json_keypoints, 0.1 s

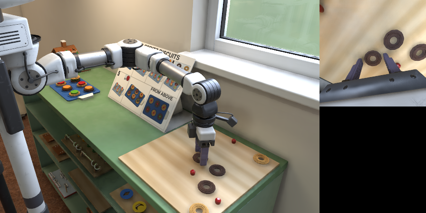R 533 -457 28, 1 -1 -100, -72 -70 0, 60. Camera -80 -787 560, 69 56 -46, 64 -77 0
{"arm": {"points": [531.6, -456.5, 148.4, 561.2, -429.2, 28.4, 503.8, -485.2, 28.4]}}

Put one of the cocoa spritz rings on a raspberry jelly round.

{"arm": {"points": [531.6, -456.4, 144.1, 561.2, -429.3, 24.1, 503.8, -485.3, 24.1]}}
